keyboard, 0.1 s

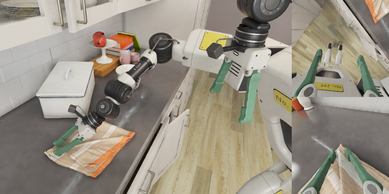R -309 610 542, -76 58 -30, -36 0 93, 32. L 240 287 434, 4 100 1, -24 -1 97, 124. Camera 643, 3 55 84, 100 -6 0

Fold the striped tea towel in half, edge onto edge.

R> d3 r11 s1
